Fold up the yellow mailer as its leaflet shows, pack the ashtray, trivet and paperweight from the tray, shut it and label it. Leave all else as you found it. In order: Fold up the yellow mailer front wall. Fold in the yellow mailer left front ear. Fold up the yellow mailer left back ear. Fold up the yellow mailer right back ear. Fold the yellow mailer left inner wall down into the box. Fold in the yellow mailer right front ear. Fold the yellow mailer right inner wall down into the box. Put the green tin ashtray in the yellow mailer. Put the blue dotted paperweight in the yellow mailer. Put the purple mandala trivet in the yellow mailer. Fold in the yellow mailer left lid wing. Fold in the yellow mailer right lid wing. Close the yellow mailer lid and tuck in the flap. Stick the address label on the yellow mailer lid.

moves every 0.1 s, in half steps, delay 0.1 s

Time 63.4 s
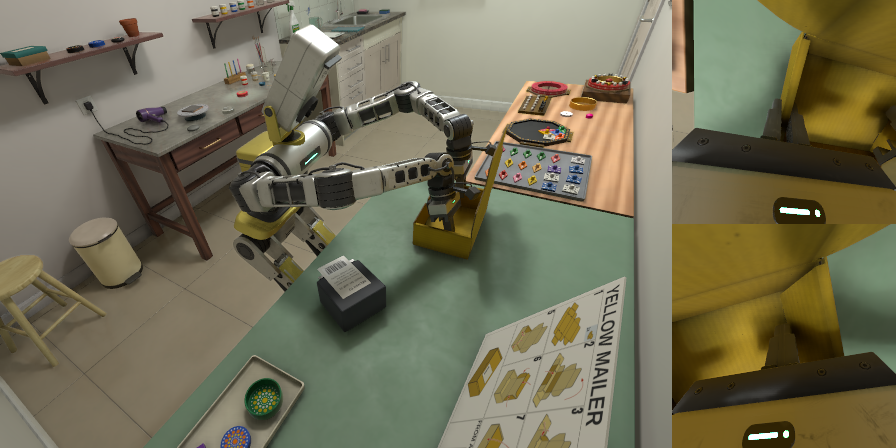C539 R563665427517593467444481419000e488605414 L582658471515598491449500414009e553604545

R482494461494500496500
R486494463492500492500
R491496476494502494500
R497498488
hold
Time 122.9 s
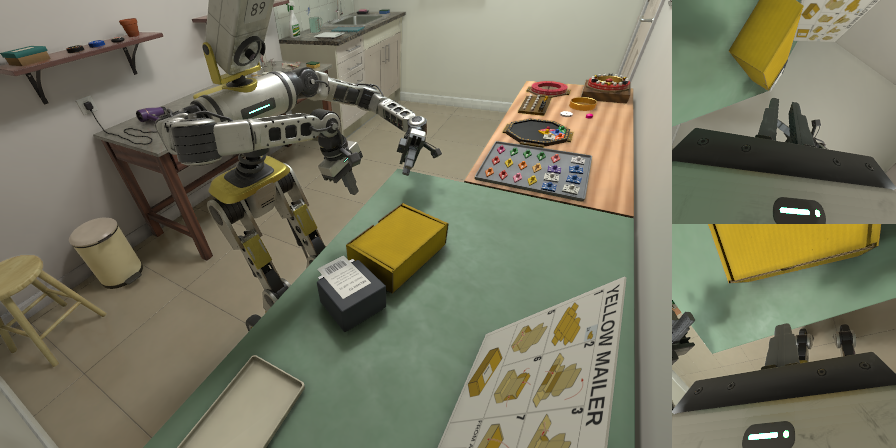C539 R498632453527596507432524430000e423567411 L538633477468518407522406474016e519616589

hold
hold
hold
hold
hold
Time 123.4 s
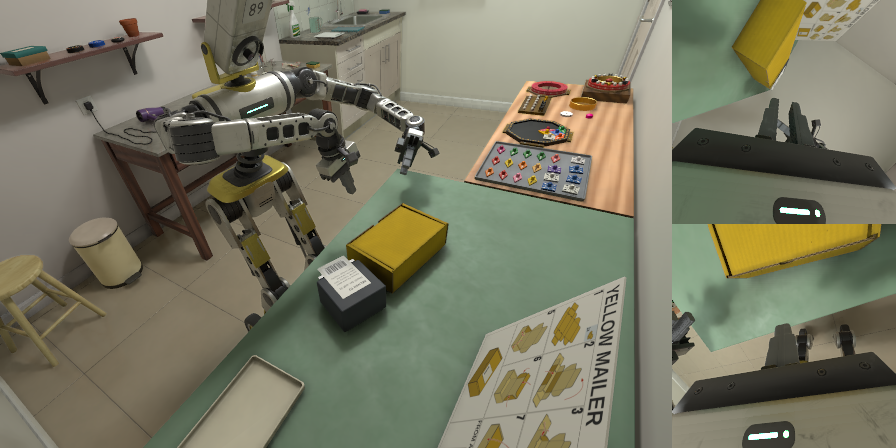C539 R498633452527596507432524431000e423567411 L538634476468518407522406474016e519616589

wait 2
R498504498496496500500
R498510492492488498500e498512496
R497516488488482497500e496524492
R495522482482476495500e497534490
R495526478476468495500e497538490
R495528474472462495500e493546488
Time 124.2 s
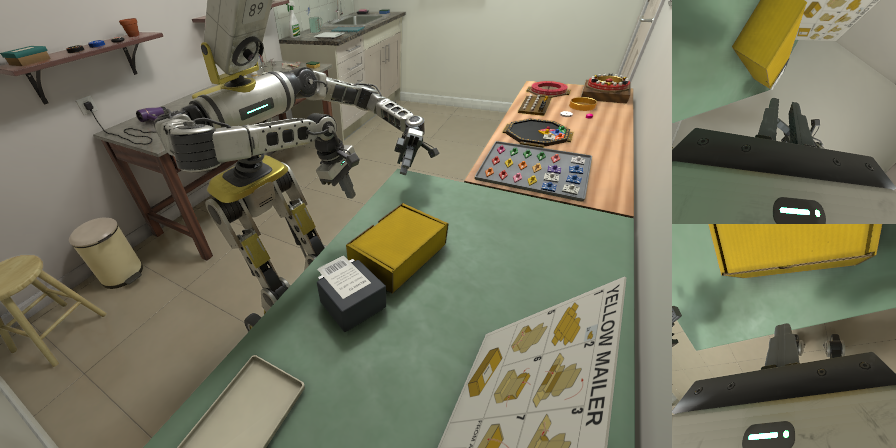C539 R497637449529596501445517419000e422574409 L538634476468518407522406474016e519615589

R496530470468460492500e489548487
R496528466462458490500e483556485
R498526462458456492500e483564489 Le500500500
R498522460454456492500e480564491
R498516456452458492500e474570493
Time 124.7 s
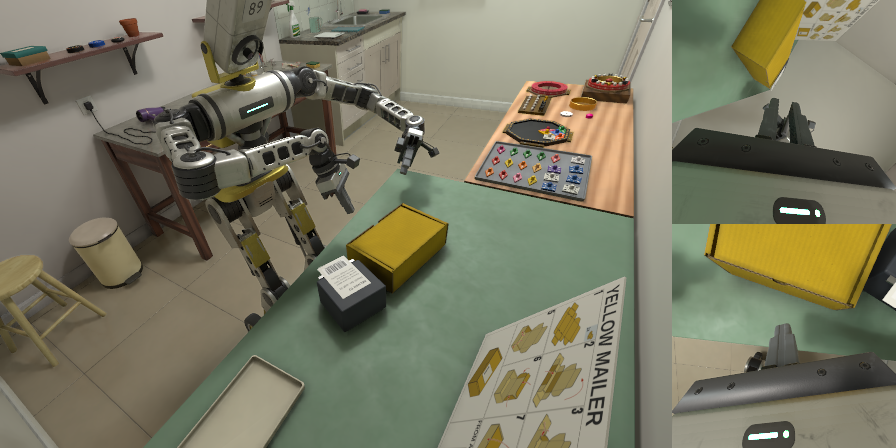C539 R496644440538591482481489403000e418589406 L538634476468518407522406474016e519616589

R496508456448462491500e470570495
R492502454446466493500e468570498
R488494451446472495500e466564500
R482488451446478495500e464562504
R476484453446484497500e462562506
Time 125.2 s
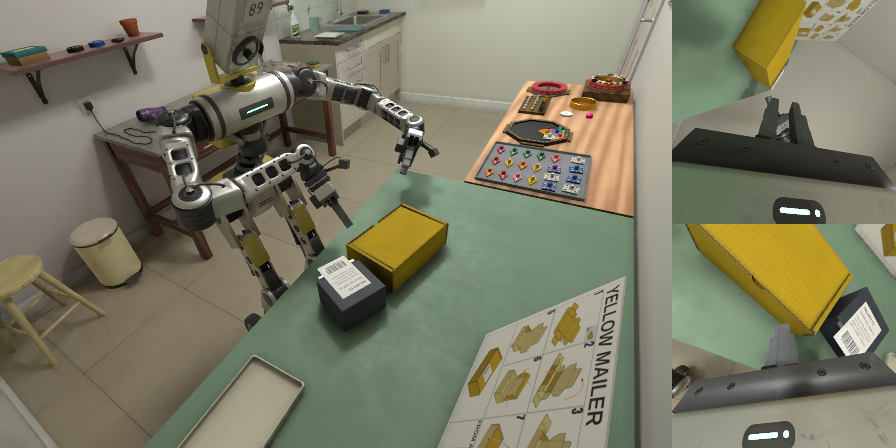C539 R494645428552574457509445417000e409607405 L538634476468518407522406474016e519616589

R472478455448488499500e461558510
R468474456450494501500e463550510
R464474458454498504500e465544512
R462474464460502504500e467540512
R461476470464504504500e469534512
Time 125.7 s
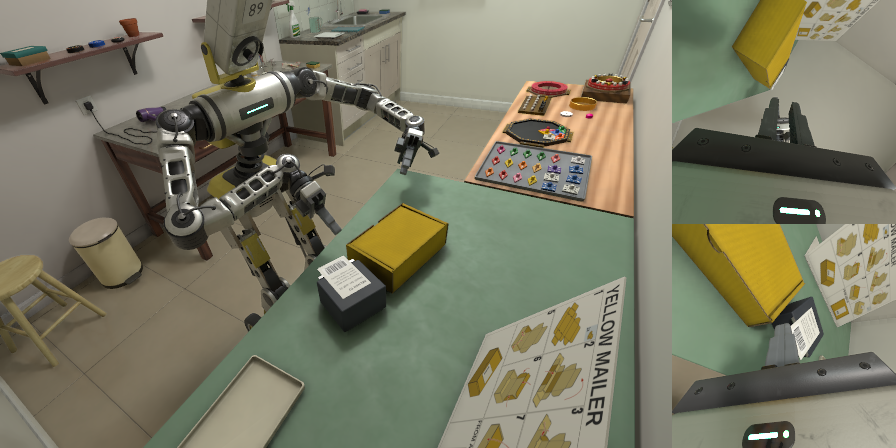C539 R486640418555552435516417447000e400618407 L538634476468518407522406474016e519616589

R463478476470506504500e473526511
R469482480476506505500e480520509
R477486485484506503500e484516507
R485492489490504503500e490512505
R492496496494502502500
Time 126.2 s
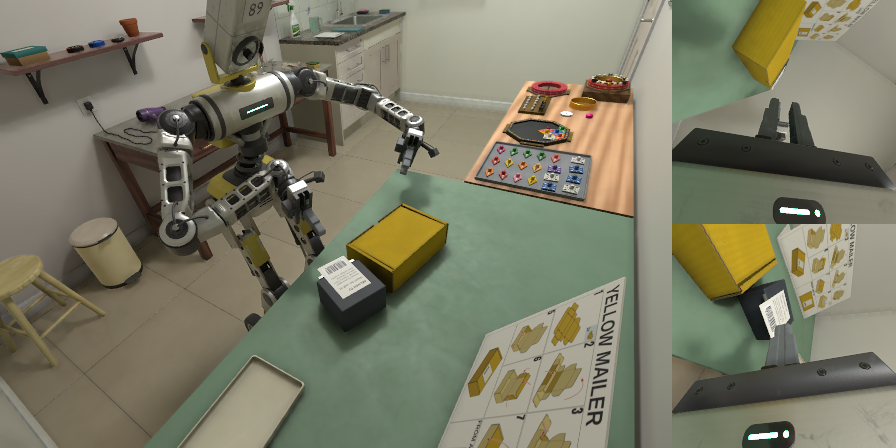C539 R477634411550536421518407469000e394625410 L538634476468518407522406474016e519616589

hold
R500500500
hold
hold
R502530490500500500532
R505560480
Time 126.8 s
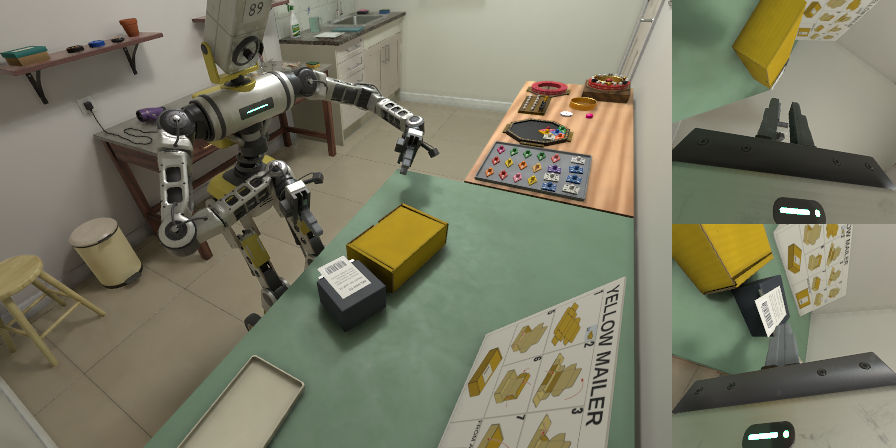C539 R476636410550534420518406471013e392626411 L538634476468518407522406474016e519616589

R509564472
R518548469
R522530465
R524516465
R520506469
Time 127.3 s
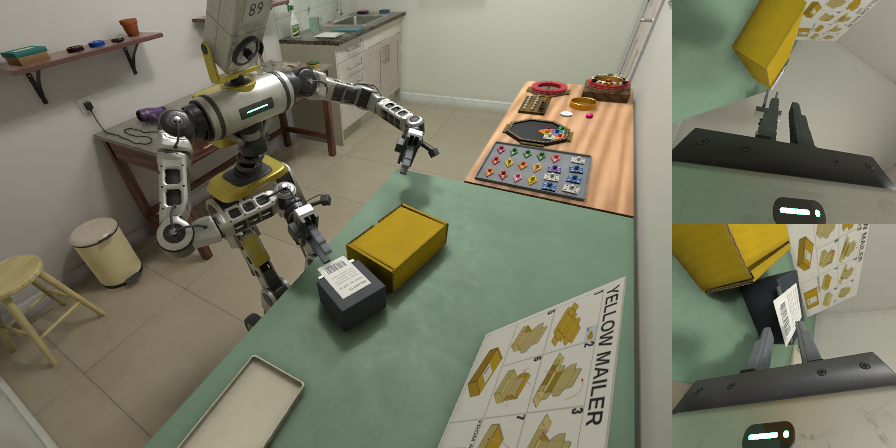C539 R481647401549534420518406471032e390628411 L538634476468518407522406474016e519616589

R515502477
R507500486
R502500496
hold
R500500500500500500468
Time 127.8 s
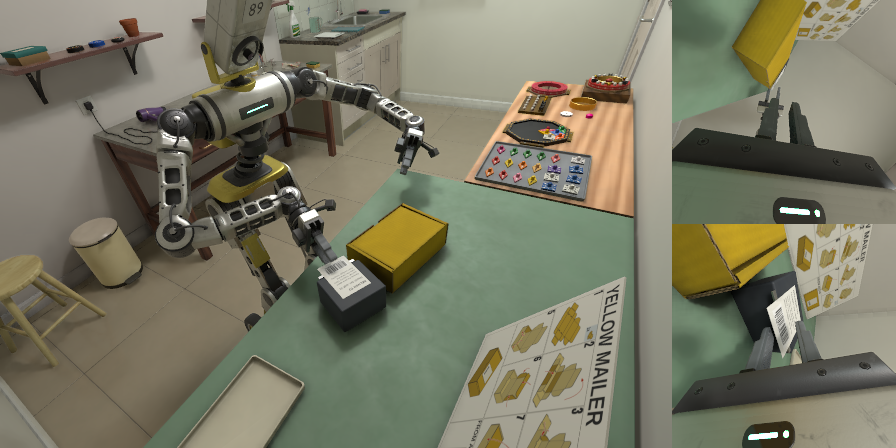C539 R483647398549534420518406471032e391627411 L538634476468518407522406474016e519616589

hold
hold
hold
R500504502
R500492500
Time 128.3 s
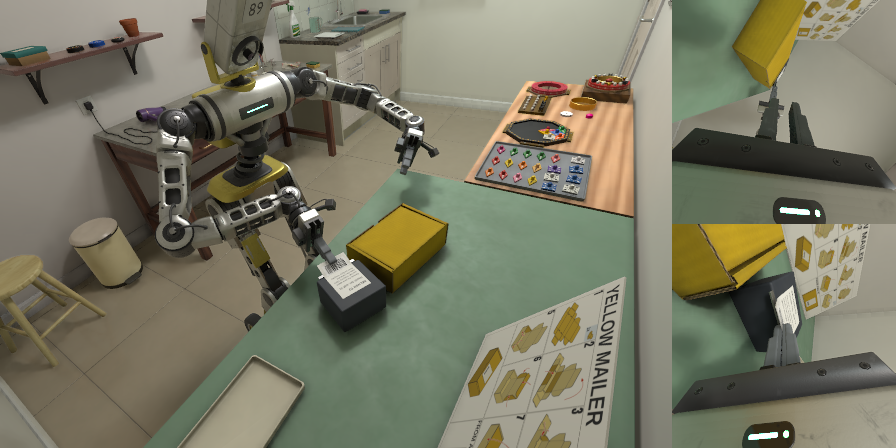C539 R483647398550533420518406472000e391627411 L538634476468518407522406474016e519616589

R502478498e504486490
R502460496e507478486
R504448494
R504432492
R504426492
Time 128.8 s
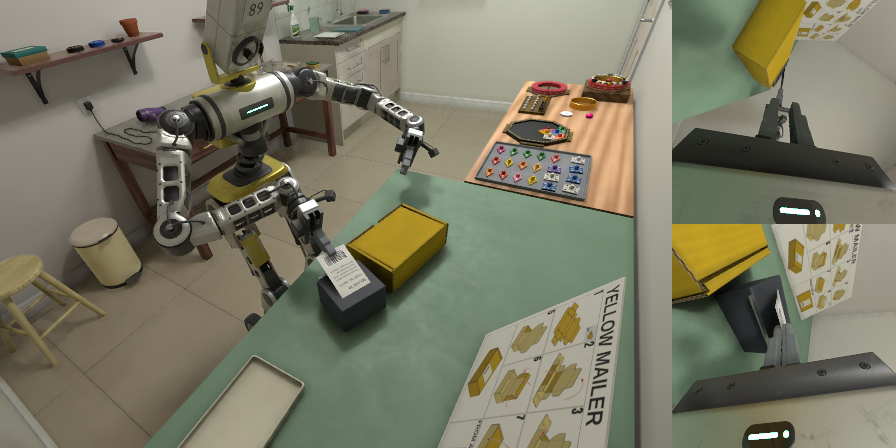C539 R484638397549534420518406471000e392623409 L538634476468518407522406474016e519616589

R502450496
R502482498
hold
hold
hold
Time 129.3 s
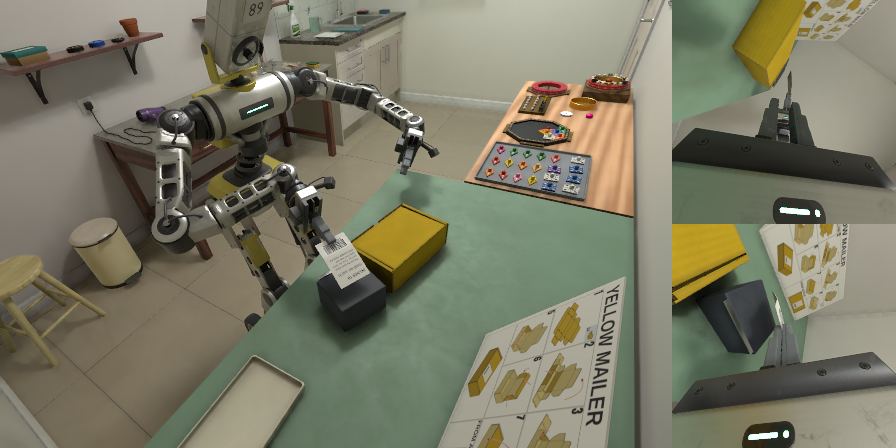C539 R484629396549534420518406471000e394620407 L538634476468518407522406474016e519616589

hold
R531502528500496500500 L503500484514496505500
R563502553500490500500 L505502470528490507497
R579500564500488500500 L508500464534488510500
R577500564500488500500e573502526 L508500466534488510500
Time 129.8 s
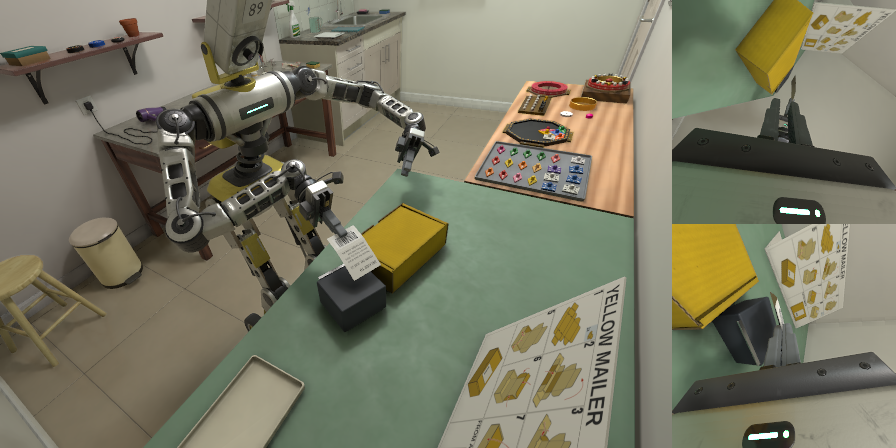C539 R495629405554534423520406472000e404622411 L539634471472532409528412461013e523611586

R575500566500486500500e571498528 L508500466534488510500
R577500566500486500500e567500531 L508502464533488512497
R577502566500486500500e564500537 L508502464535488512500
R571500560500488500500 L508500466536488510500
R542500538500492500500 L510500466534488510500
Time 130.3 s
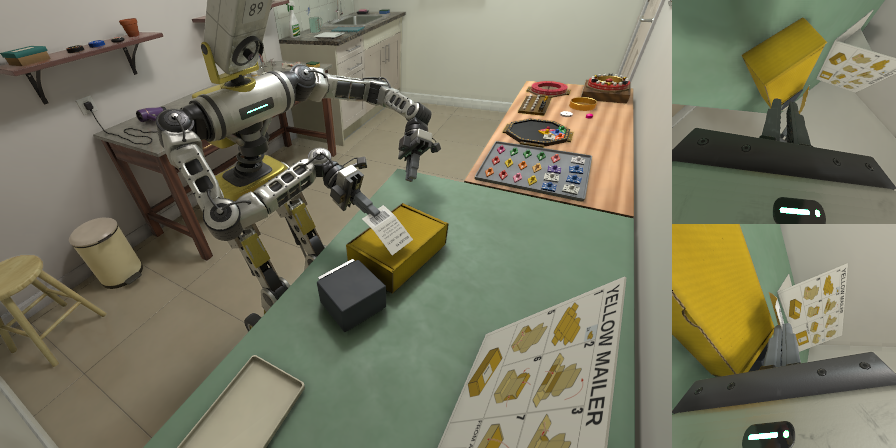C539 R515629422562534430523406475000e423621420 L541634462477557421540431439010e531607574

R515500515 L508502464534488510500
L508500464534486510500
L508500464534486510503
L508500464534488510503
L508502464534488510497
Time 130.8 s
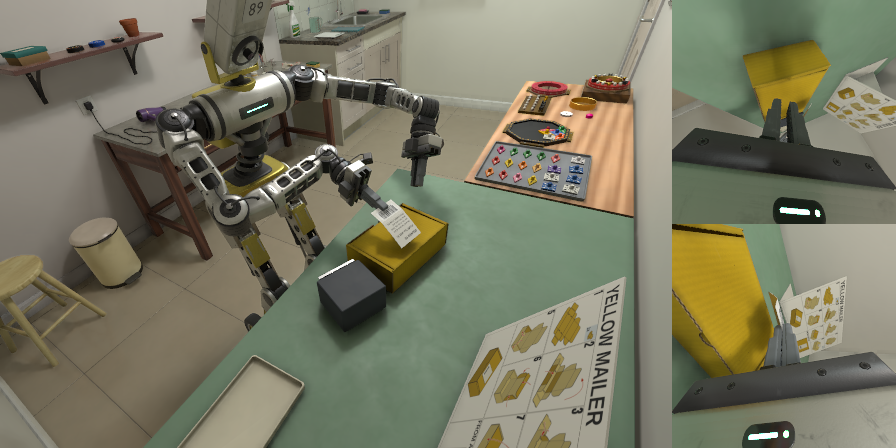C539 R517629424563534431523406475000e424621421 L543634452479577440553457427013e535603554

L508502464534488510500
L508500464534488510495
L506500464534488510500
L506500464534488510500
L508502464534490508500
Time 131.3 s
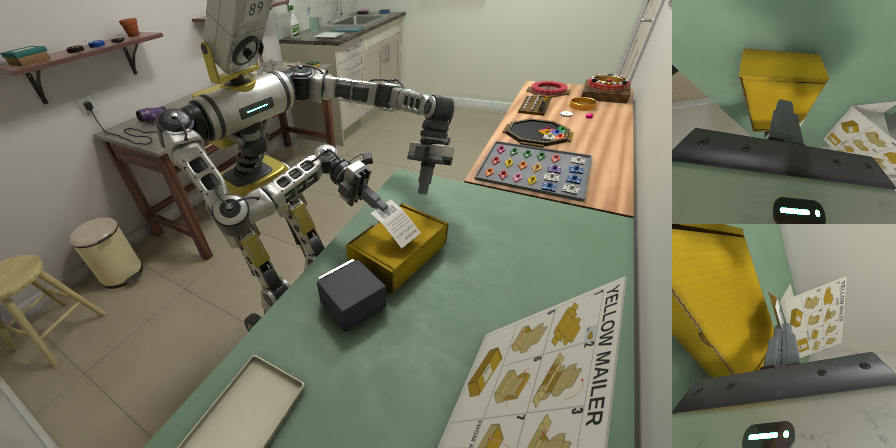C539 R517629424563534431523406475000e424621421 L545635443477590464564486424000e534597530

L508500468532490508500
L505500480520492505500
L502500494
R500500500
hold
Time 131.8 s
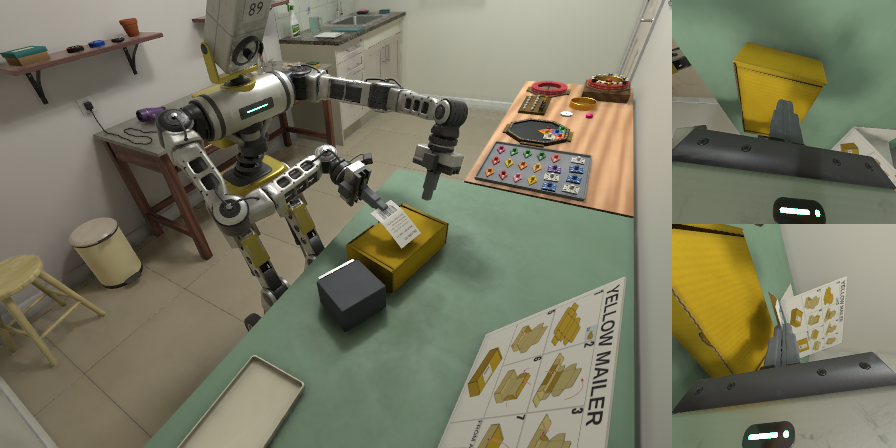C539 R517629424563534431523406475000e424621421 L546634439475594477568500427000e528591515

hold
hold
L502500500
L502500498
hold
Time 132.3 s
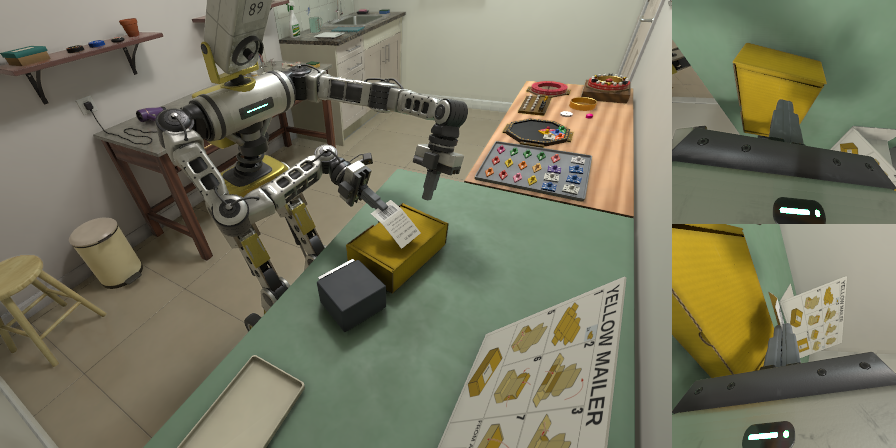C539 R517630423563534431523406475000e424621421 L546635438475594477568500427000e528592516

hold
hold
R500510502 L481502483
R502522504 L462504468
R502526504502498498500 L450504459
R500526504 L452504462
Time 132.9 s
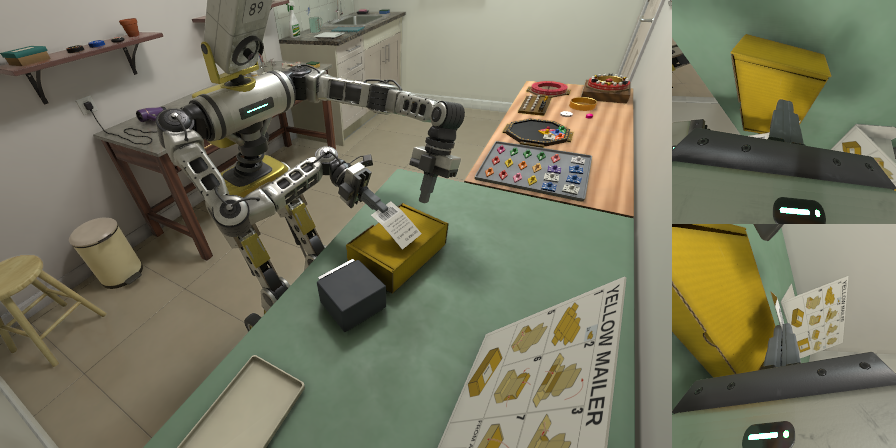C539 R517632424563534431523406475000e424622421 L542635435475594477568500426000e527592513

R496530506 L458508464
R494538508 L462514464
R492540510 L456518458e478498469
R490540509 L446522451
R492534508 L448530451
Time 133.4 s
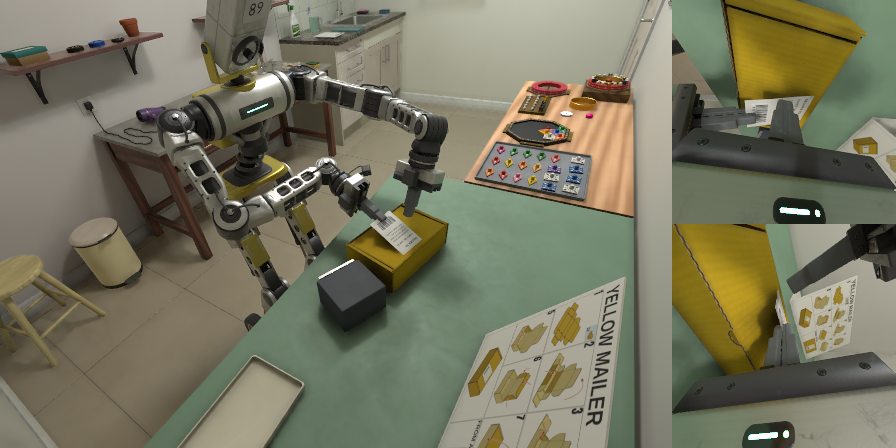C539 R516642426564534431523406474000e421628423 L529638423475594477568500427000e520593504

R494526506 L458538460
R498514504 L477540477
R500504502 L492538492500500500500
L500532500
R500498502500500500516 L500522500
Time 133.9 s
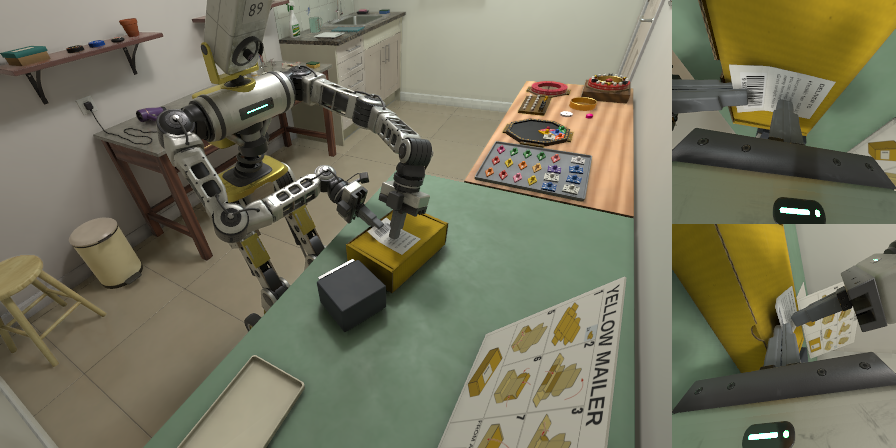C539 R515646427564534431523406474000e420629424 L521648416475594477568500427000e515597498

R502492500 L500520502
R498494504
R485490517e500494496
R470484533
R462478538
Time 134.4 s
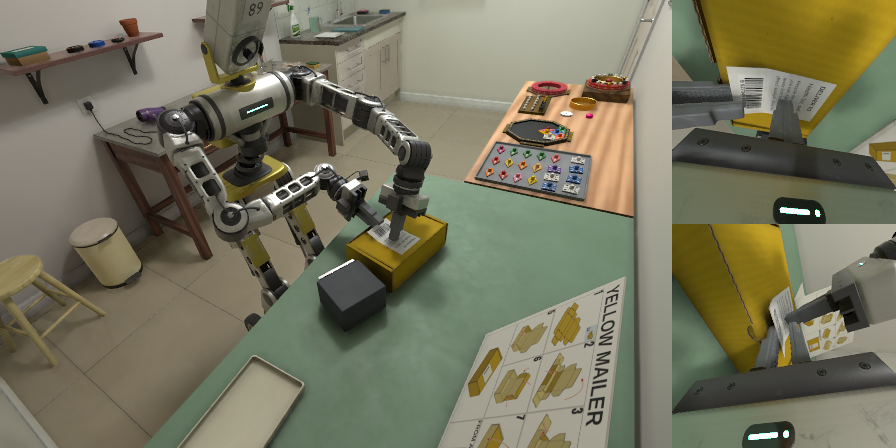C539 R514644428564534431522406475016e420628423 L521648416475594476568499426000e515597499

R462474540
R477480525
R492494508
hold
R502502498
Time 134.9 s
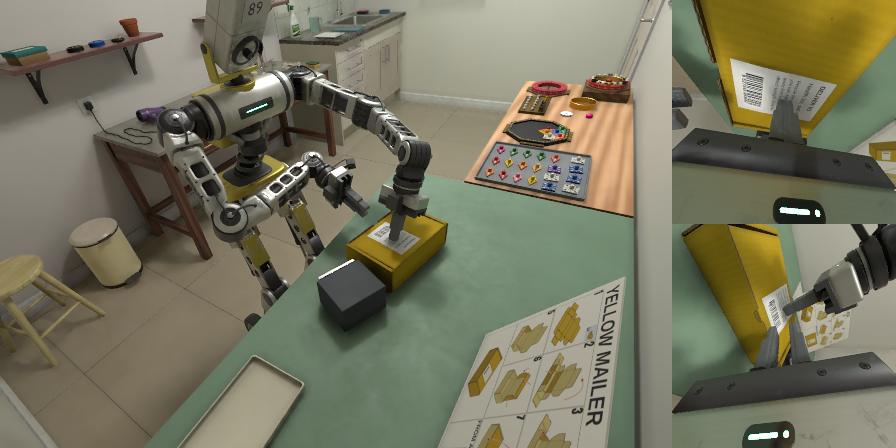C539 R506639436564534431522406475016e420629424 L521648416475594476568499426000e515597498

hold
hold
R504502498
R506502496
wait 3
R492486492 L496502506
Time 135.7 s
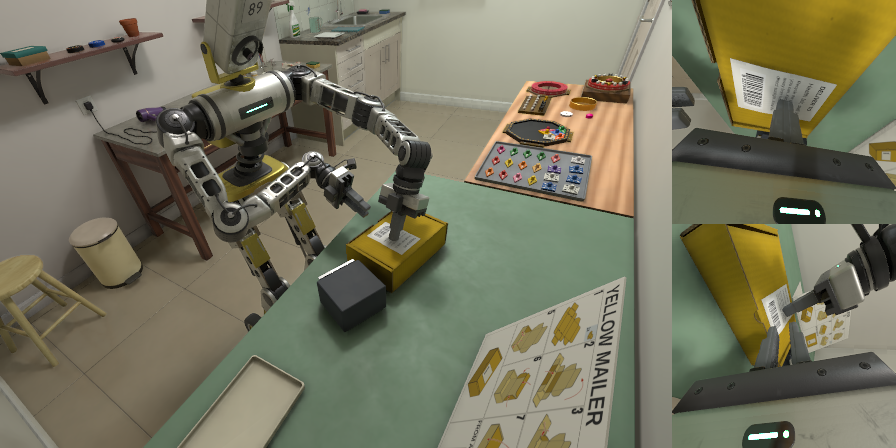C539 R507639436564534431522406475016e420629424 L521648416475594476568499426000e515597498

R485472483 L491486512
R481466481 L492480510
R481464481500500500509 L498482504500500500540
R481466481 L500492500500500500540
R481466481500500500540 L500498500500500500540
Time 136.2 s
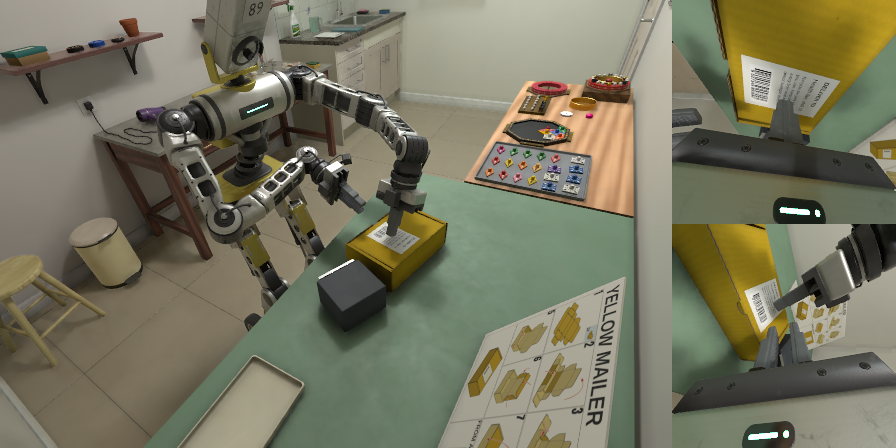C539 R503632432564534431523406474025e417626419 L520645418475594477568500427016e517596501

R481466483498500500540 L500510500500500500537
R483468483498500500515 L500522500
R489480487 L500528500
L500526500
L500518500
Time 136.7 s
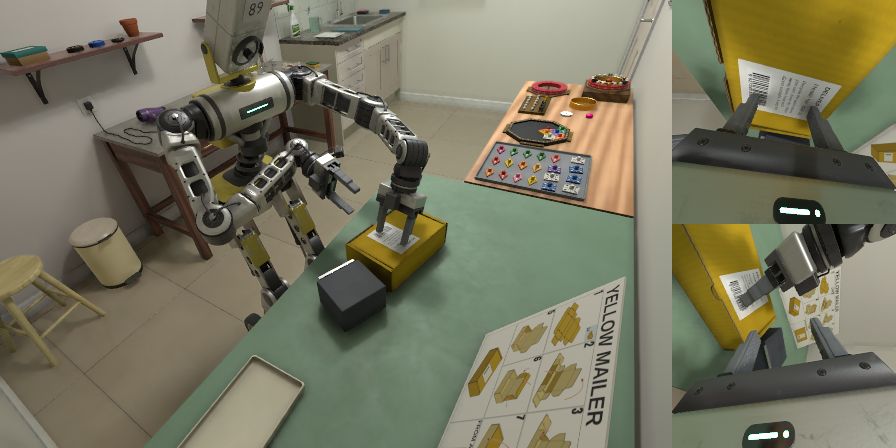C539 R498624428564534431523406475070e414624416 L520648418475594476568499427068e517598501

L500518502
L500518502
hold
hold
hold
L504480506
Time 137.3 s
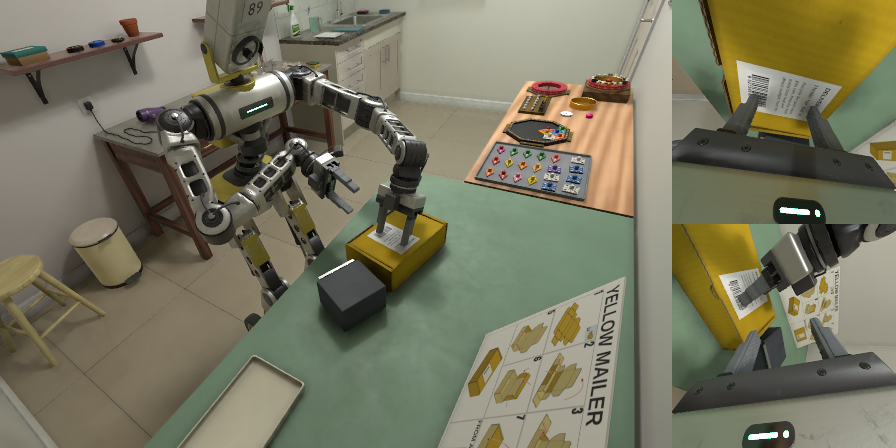C539 R498624428564534431523406475070e414624416 L520648418476594475568498427068e517598501

L509442512
L519416523
L524418537e531458530
Re502494496 L534430550
L537440558
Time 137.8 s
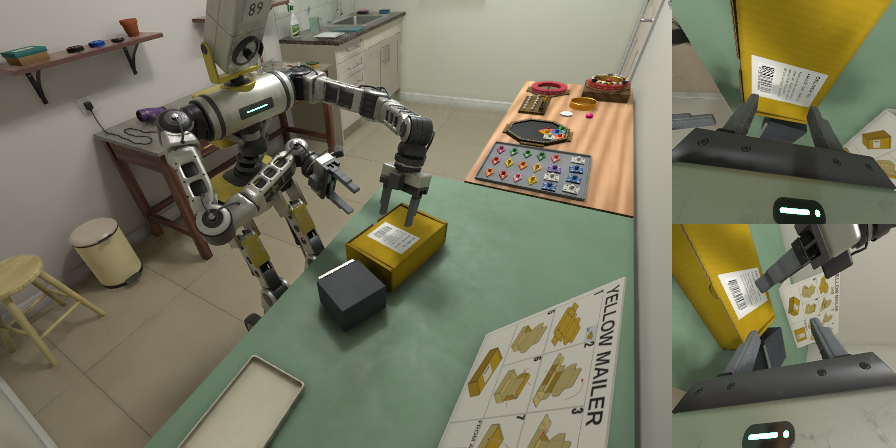C539 R499624428564534431523406475070e414623416 L525632424475594476568499427068e524590508

L539448562
L539454560
L526472539
hold
hold
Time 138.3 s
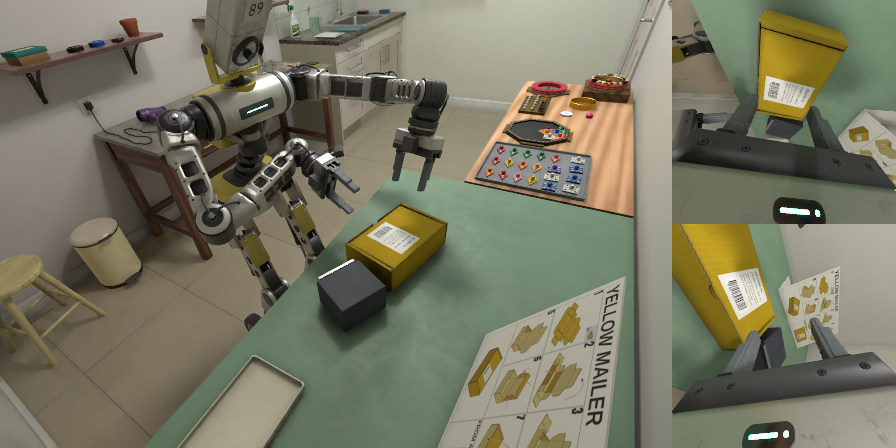C539 R499624428564534431523406475070e414623415 L533621437475594477568500427068e530587518

hold
L500500500
hold
hold
hold
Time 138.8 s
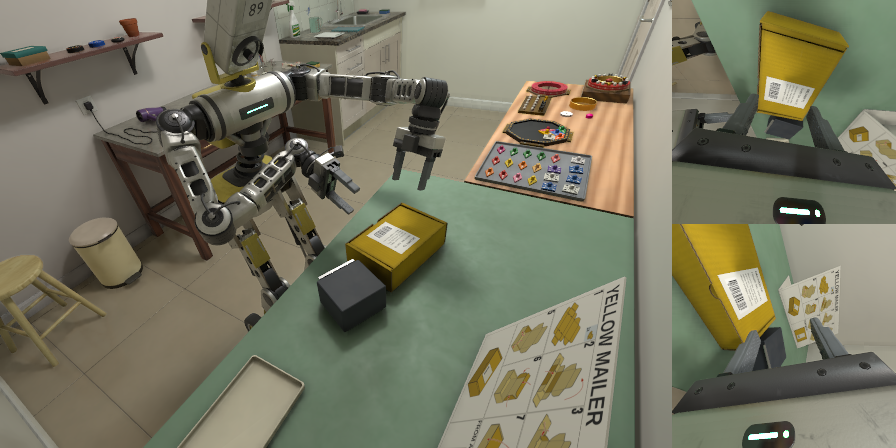C539 R499624428564534431523406475070e414623415 L533621437475594477568500427068e530587517

hold
hold
hold
hold
hold
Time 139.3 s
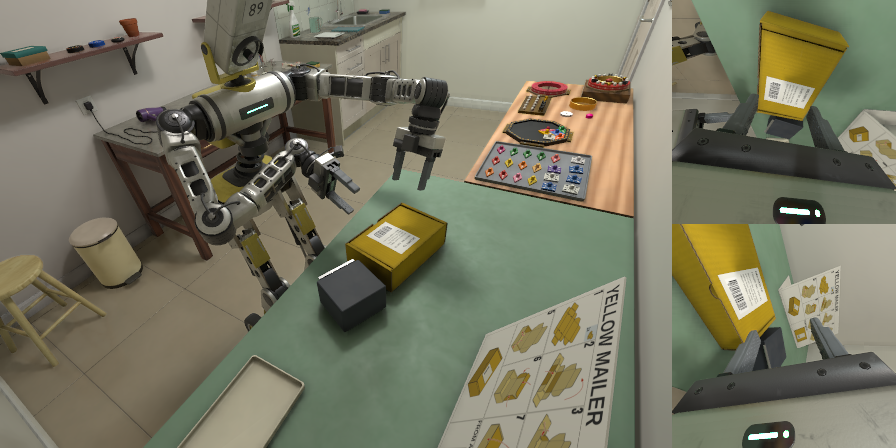C539 R499624428564534431523406475070e414623416 L533621437475594477568500427068e530587517

done
